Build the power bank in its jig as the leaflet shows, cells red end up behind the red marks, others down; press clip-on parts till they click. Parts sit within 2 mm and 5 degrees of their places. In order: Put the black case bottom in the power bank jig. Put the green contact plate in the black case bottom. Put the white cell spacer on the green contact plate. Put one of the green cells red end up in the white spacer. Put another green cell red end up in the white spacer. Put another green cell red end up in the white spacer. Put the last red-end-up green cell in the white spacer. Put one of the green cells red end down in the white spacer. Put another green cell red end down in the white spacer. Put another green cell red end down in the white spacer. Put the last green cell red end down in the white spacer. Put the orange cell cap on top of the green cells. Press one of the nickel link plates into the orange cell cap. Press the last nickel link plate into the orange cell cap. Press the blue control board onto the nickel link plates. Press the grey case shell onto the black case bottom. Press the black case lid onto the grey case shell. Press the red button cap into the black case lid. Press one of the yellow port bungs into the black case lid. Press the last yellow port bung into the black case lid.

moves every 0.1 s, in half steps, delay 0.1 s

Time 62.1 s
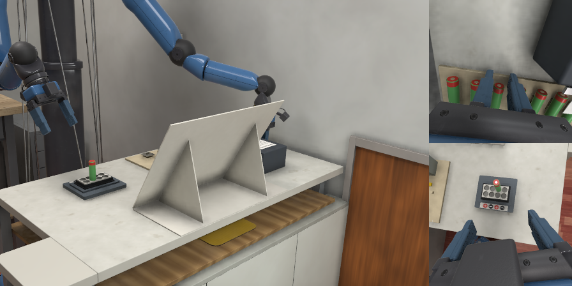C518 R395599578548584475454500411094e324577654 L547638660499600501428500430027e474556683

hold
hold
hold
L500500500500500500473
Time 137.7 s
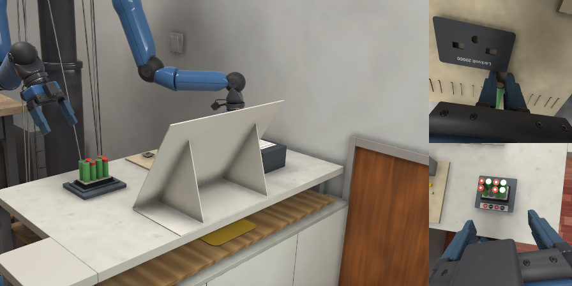C518 R395599578548584475453500412094e324578654 L526638668506600494571500570017e446574693

hold
L496480500498498502500
L485460493495494506500
L450460475491482515500
L415468458484470527500
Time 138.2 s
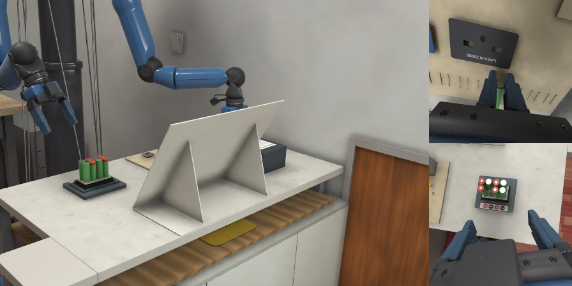C518 R396599578548584475453500412094e324578654 L521632665501600490566506575017e443575693

L398474447481464534500
L391478442482462541500
L387478440484464543500
L387478436484466543500
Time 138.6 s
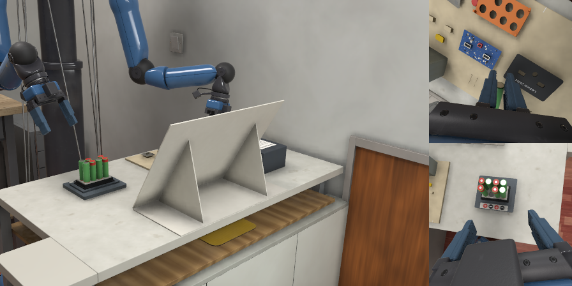C518 R395599578548584475453500412094e324578654 L498626653479594475537531587017e435577695

L390478428484466545500
L392476422484466545500
L393476416484466545500
L398476409484466545500
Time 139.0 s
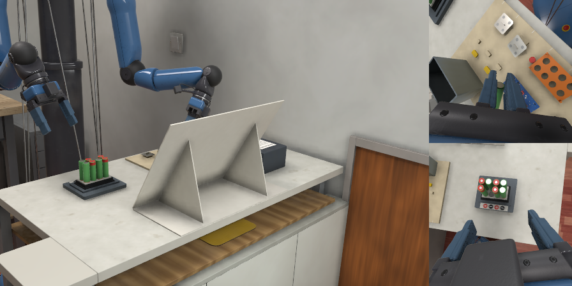C518 R395599578548584475453500412094e324578654 L474621636459580457501548588017e426578697

L406474405484466547500
L412472404484466547500
L416470404486466545500
L420468403488466545500
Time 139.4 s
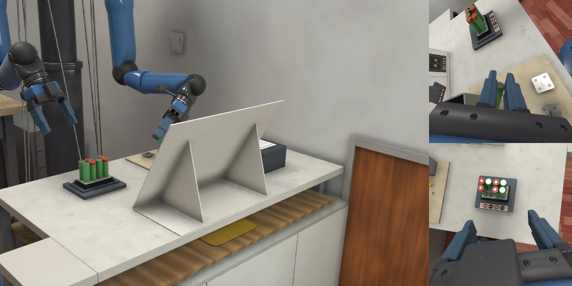C518 R395599578548584475453500412094e324578654 L452614612448556435458549576017e420579699

L422464401488466547500
L426458401488466547500
L428452403490468547500
L430448403490470547500
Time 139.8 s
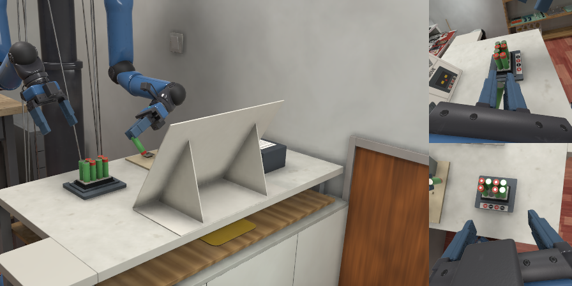C518 R395599578548584475453500412094e324578654 L435605590450532419426533559017e417579701

L432450412492470549500
L433454422494472548500
L439466436494476542500
L452480454497482536500
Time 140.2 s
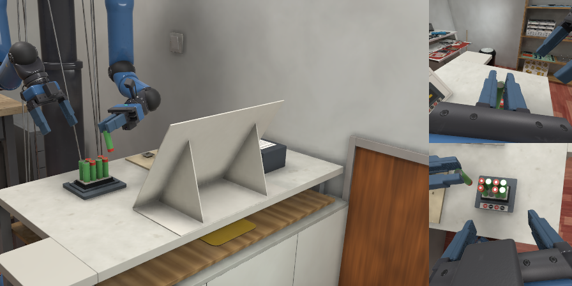C518 R395599578548584475453500412094e324578654 L422597575458514410411511544017e417579702

L470500473498490524500
L487516487499494512500
L496516496
L498508500
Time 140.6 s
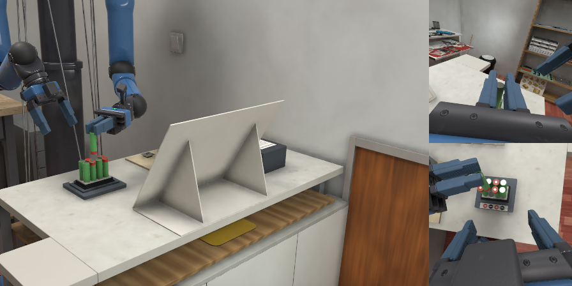C518 R395599578548584475453500412094e324578654 L418598572461508408408500539017e417579701

hold
hold
hold
L502502500
L504508500
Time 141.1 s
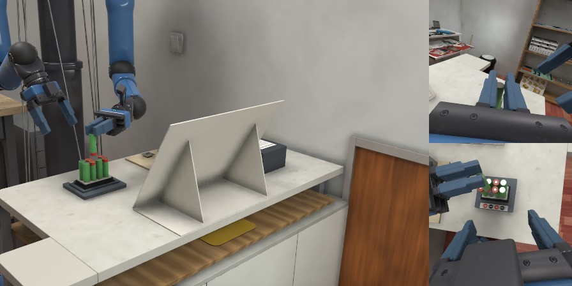C518 R395599578548584475453500412094e324578654 L418599572461509408408500539017e417579701

L504530502
L502550502
L500558500
L500554500
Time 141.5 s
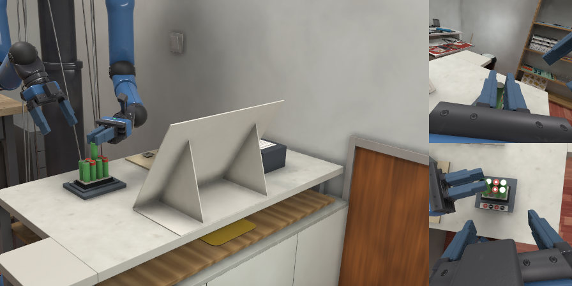C518 R395599578548584475453500412094e324578654 L419608572461508408408500539017e418579698

L500536500
L500520500
L498510500
L498506502
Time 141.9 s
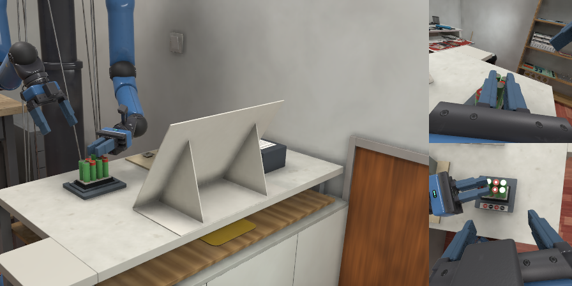C518 R395599578548584475453500412094e324578654 L419614572461509408408500539017e419579696

L500504502
L500504500
hold
L500504500
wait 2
L500500500
L502496500
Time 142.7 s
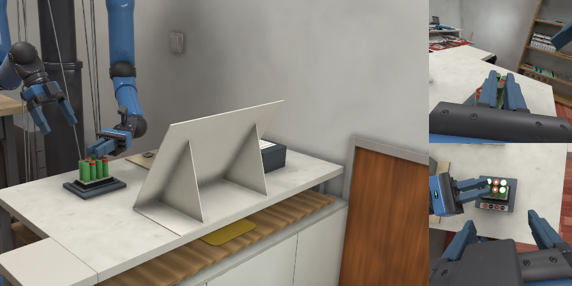C518 R395599578548584475453500412094e324578654 L419614572461508408408500539017e419579696

L502494500
L502496498
L500502500
L500504500
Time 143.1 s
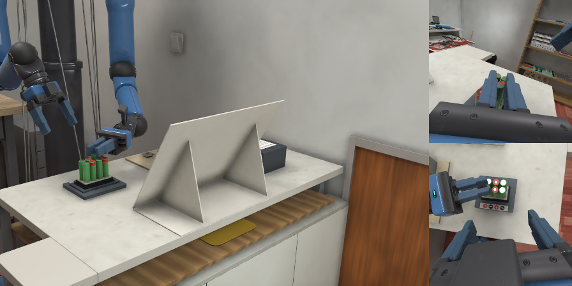C518 R395599578548584475453500412094e324578654 L419614571461509408408500539017e419579696

L500506500
hold
L500502500
hold
